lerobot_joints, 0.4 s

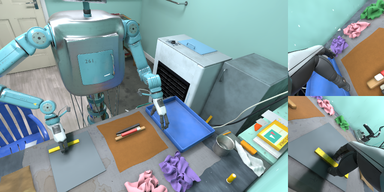R joints 23 66 -73 122 -3 -56 86, 332 -284 21, 0 0 -100, 100 -3 0, 38, tips 16 21 125, 21 73 125, 4 73 126. L joints 21 16 -19 110 7 -85 23, 494 195 129, 0 0 -100, -100 0 0, 96, tips 15 12 123, 21 -106 124, 4 -106 125. Torso joints 387. Base. Camera 945 -253 814, -62 46 -64, 53 84 9
{"right_j1.pos": 23.0, "right_j2.pos": 66.3, "right_j3.pos": -72.6, "right_j4.pos": 122.4, "right_j5.pos": -2.7, "right_j6.pos": -56.2, "right_j7.pos": 86.1, "right_grip.pos": 39, "right_thumb_x.pos": 15.5, "right_thumb_y.pos": 20.5, "right_thumb_z.pos": 124.7, "right_index_x.pos": 20.7, "right_index_y.pos": 73.1, "right_index_z.pos": 125.4, "right_middle_x.pos": 4.4, "right_middle_y.pos": 73.5, "right_middle_z.pos": 125.6, "left_j1.pos": 20.6, "left_j2.pos": 16.1, "left_j3.pos": -19.4, "left_j4.pos": 109.5, "left_j5.pos": 7.4, "left_j6.pos": -84.7, "left_j7.pos": 23.3, "left_grip.pos": 100, "left_thumb_x.pos": 15.1, "left_thumb_y.pos": 12.0, "left_thumb_z.pos": 123.1, "left_index_x.pos": 21.2, "left_index_y.pos": -105.7, "left_index_z.pos": 124.2, "left_middle_x.pos": 4.1, "left_middle_y.pos": -106.2, "left_middle_z.pos": 125.3, "t1.pos": 387.0, "forward.pos": 0.0, "left.pos": 0.0, "turn_left.pos": 0.0}

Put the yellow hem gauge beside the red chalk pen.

{"right_j1.pos": 23.0, "right_j2.pos": 66.3, "right_j3.pos": -72.5, "right_j4.pos": 122.4, "right_j5.pos": -2.8, "right_j6.pos": -56.2, "right_j7.pos": 86.1, "right_grip.pos": 23, "right_thumb_x.pos": 15.3, "right_thumb_y.pos": 29.2, "right_thumb_z.pos": 124.8, "right_index_x.pos": 20.6, "right_index_y.pos": 65.4, "right_index_z.pos": 125.4, "right_middle_x.pos": 4.4, "right_middle_y.pos": 64.0, "right_middle_z.pos": 125.7, "left_j1.pos": 20.6, "left_j2.pos": 16.1, "left_j3.pos": -19.4, "left_j4.pos": 109.5, "left_j5.pos": 7.4, "left_j6.pos": -84.7, "left_j7.pos": 23.3, "left_grip.pos": 100, "left_thumb_x.pos": 15.1, "left_thumb_y.pos": 12.0, "left_thumb_z.pos": 123.1, "left_index_x.pos": 21.2, "left_index_y.pos": -105.7, "left_index_z.pos": 124.2, "left_middle_x.pos": 4.1, "left_middle_y.pos": -106.2, "left_middle_z.pos": 125.3, "t1.pos": 387.0, "forward.pos": -0.2, "left.pos": 0.0, "turn_left.pos": 0.0}
